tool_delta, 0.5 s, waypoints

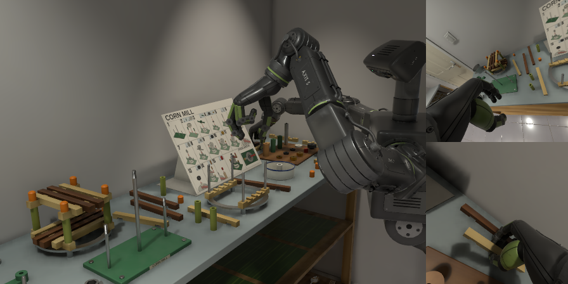R 194 527 1860, 1 100 0, -80 1 60, 17, tips 16 30 124, 24 62 125, 6 62 125, -10 40 67, -21 39 60. L 85 237 948, 0 100 -1, 98 -1 -19, 33, tips 15 -23 125, 24 -71 125, 6 -71 125, -10 -40 66, -22 -39 59. Base. Camera 545, -1 26 97, 100 2 0

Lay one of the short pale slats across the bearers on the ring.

R500500500500500500483t501508499i499496500m500495499r500500498l500500498 L500500500500500500501t500501500i500500500m500499500r500500500l500500500 B500500500
